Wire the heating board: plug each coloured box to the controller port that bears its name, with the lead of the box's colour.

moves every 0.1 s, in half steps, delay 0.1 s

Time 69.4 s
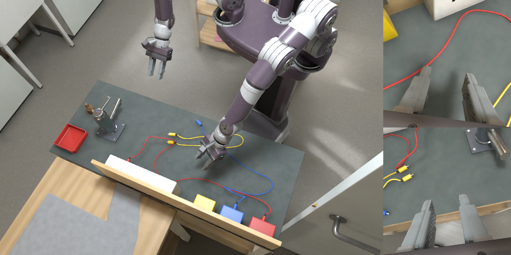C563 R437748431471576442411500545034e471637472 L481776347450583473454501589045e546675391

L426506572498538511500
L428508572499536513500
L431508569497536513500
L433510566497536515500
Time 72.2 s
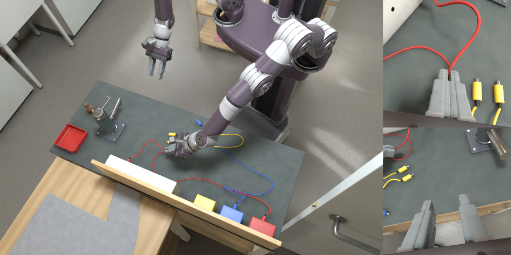C563 R437748431471576442411500545034e471637472 L447784362428569509512500599003e534699388

hold
L502498500
hold
L510494500
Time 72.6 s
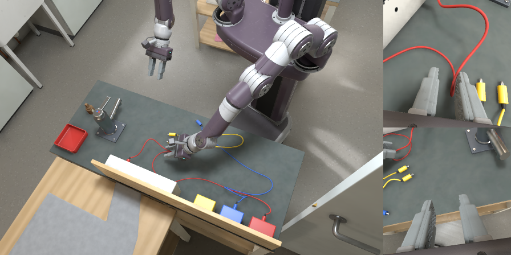C563 R437748431471576442411500545034e471637472 L447784361428569509512500599026e533700387

L524486499
L534480507498500500504
L537480518
L526486535500500500510
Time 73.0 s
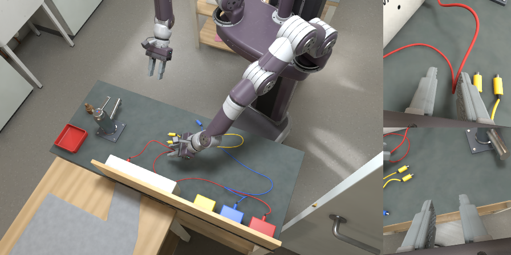C563 R437748431471576442411500545034e471637472 L452781362428569508512501599030e536696387

L511494551
L496504556500500500505
L486510548
L481514535
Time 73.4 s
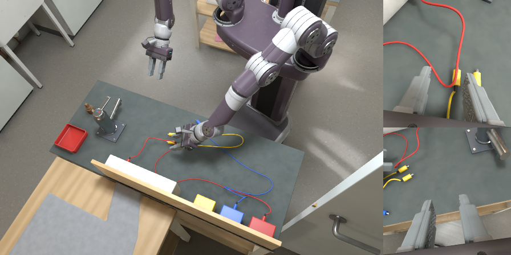C563 R437748431471576442411500545034e471637472 L453781372428569508512501599045e538693393

L484514522
L492508510
L499502504
hold
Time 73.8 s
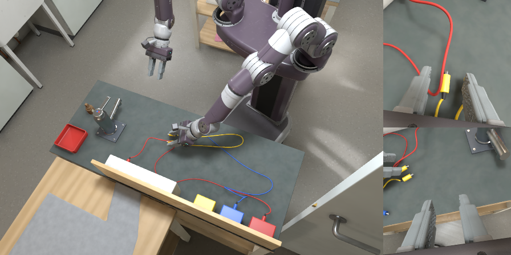C563 R437748431471576442411500545034e471637472 L450784376428569508512500599045e536696396

hold
L501482504502498500500
L500470508502496500500
L503472512
L505484511500498500467
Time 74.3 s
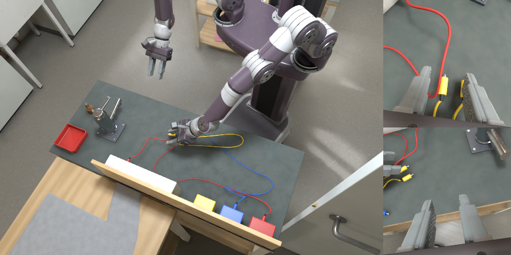C563 R437748431471576442411500545034e471637472 L450781377428569508510500599045e536693397

L503494514
L503500514
L502508510
L503514503
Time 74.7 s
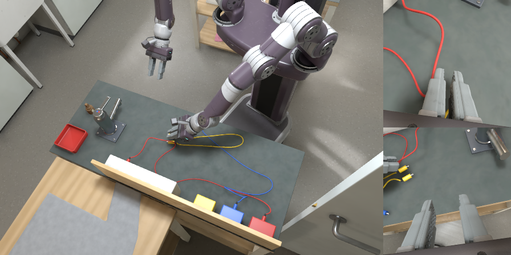C563 R437748431471576442411500545034e471637472 L450779379428569507509500600012e537691398

L504522501
L503526497500500500504
L502522491
L501512485500500500508
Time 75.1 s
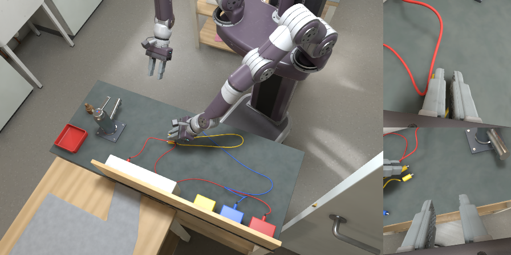C563 R437748431471576442411500545034e471637472 L450784380428569507509500600015e536695398

L501506485
L501502487
L502504491
L503506495
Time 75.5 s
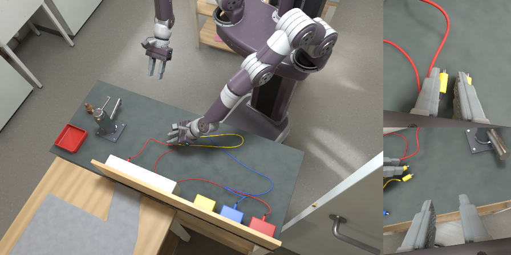C563 R437748431471576442411500545034e471637472 L450786377428569507510499600023e535697396

L504512501
L502516502
L502516502
L502512502
